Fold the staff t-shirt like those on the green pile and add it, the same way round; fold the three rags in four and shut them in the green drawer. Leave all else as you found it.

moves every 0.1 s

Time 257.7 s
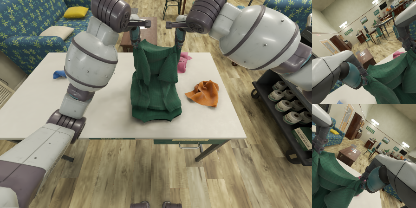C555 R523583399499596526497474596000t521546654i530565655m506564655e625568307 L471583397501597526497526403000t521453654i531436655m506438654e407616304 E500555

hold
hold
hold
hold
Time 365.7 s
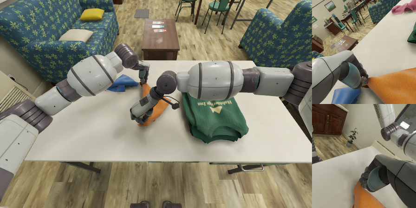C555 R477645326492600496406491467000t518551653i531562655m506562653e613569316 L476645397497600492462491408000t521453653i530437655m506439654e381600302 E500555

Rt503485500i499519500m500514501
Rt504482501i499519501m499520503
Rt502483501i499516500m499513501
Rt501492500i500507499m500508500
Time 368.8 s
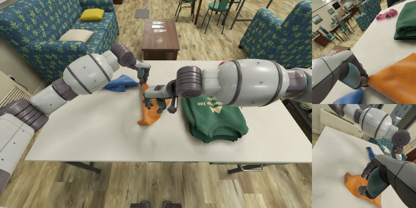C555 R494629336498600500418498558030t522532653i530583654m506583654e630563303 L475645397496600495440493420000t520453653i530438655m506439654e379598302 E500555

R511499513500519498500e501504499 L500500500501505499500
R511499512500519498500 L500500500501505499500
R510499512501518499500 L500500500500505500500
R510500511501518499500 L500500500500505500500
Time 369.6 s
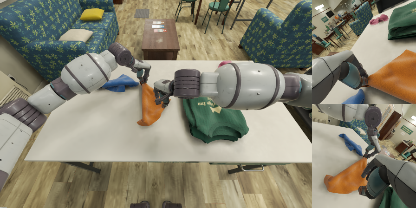C555 R502629345500600500462499592030t522532653i530583654m506583654e629568303 L476645397497600497429496429000t520453653i530438655m506439654e378597301 E500555

R507504511501519500500e491509505 L499500500500504499500
R508504511501519500500 L500500500501504500500
R508506511500518499500 L500501500501503500500
R507506511500518499500 L500499500500503499500
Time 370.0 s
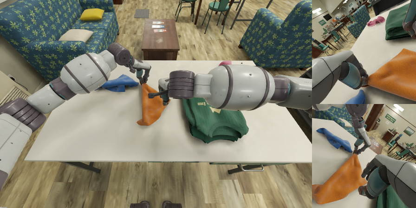C555 R506630350499600501489499599030t522532653i530583654m506583654e625572305 L475644397498600498426497433000t520453653i530438655m506439654e377597301 E500555

R507507511501519499500 L499500500500504499500
R507507511501519499500e486509508 L499501500501504499500
R506508512501518499500e486508509 L500500500501504499500
R506509512500518499500e485509508 L500500500500504499500
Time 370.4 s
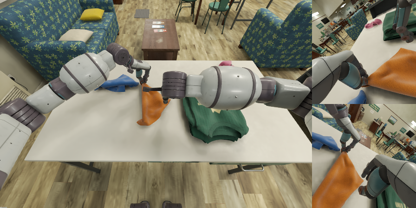C555 R509634355500600502517498599030t522532653i530583654m506583654e620576307 L475645397499600499422499438000t520453653i529438655m506439654e377596301 E500555

R506510512500518499500e484511507 L500500500500504500500
R506509512501518499500e485511506 L500499500501503500500
R505510511501517500500e485511506 L500501499501503499500
R504508510500515500500 L500500500500503499500
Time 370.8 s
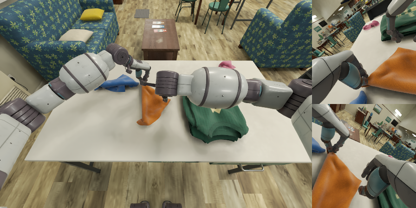C555 R511638360500600502542498591030t522532653i530583654m506583654e614581310 L475645397500600500419500442000t520453653i529438655m506439654e377596301 E500555

R503506507500511499500 L500500500
R502504505501507499500 L500499500500502500500
hold
R500500501500501500500
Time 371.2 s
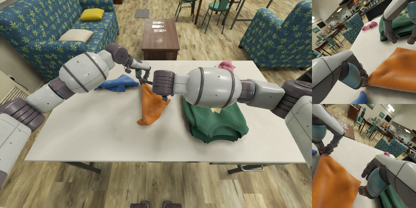C555 R512639362501600502550497587030t522532653i530583654m506583654e611584311 L475645397500600500418500443000t520453653i529438655m506439654e377596301 E500555

R500500500 L500500500
hold
hold
hold
R499504502i500501500
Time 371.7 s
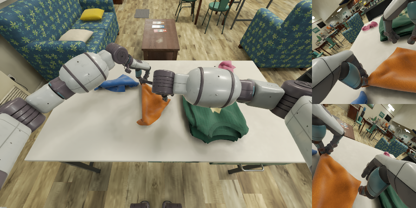C555 R512639362501600502550498586030t522532653i530583654m506583654e611584311 L475645397500600500418500443000t520453653i529438655m506439654e377596301 E500555

R499510505t500504500i500498500m500499500
R498516506t500501500i500499500
R498519505t500502500
R499520502t500507498i500495499m500497499e496506499
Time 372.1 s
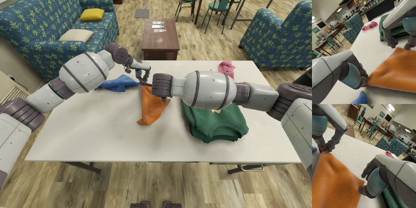C555 R511646364501600502550498586027t522534653i530582654m506582654e610587310 L475645397500600500418500443000t520453653i529438655m506439654e377596301 E500555

R500517501t500501500i500499500m500499500
R500512500t500505499i500497499m500498499
R500509499t499496502i500502501m500501501
R500505500t499497501
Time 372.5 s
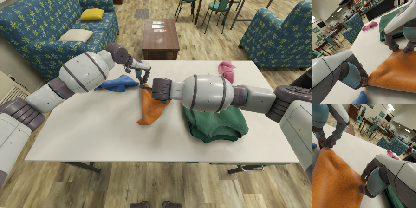C555 R511651364501600502550497586023t522537653i530580654m506579653e609589310 L475645397500600500418500443000t520453653i529438655m506439654e377596301 E500555

hold
Rm500504502
hold
Rm499505502
hold
Rm499504502
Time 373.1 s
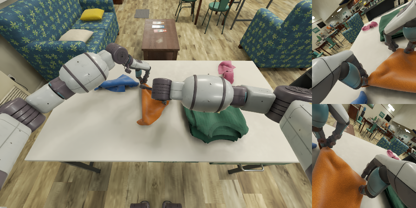C555 R511651364501600502550497586027t521534653i530582655m505583655e609589310 L475645397500600500418500443000t520453653i529438655m506439654e377596301 E500555

R500502500m501500500
Rm501498500
R500501500m500498499
R500502500
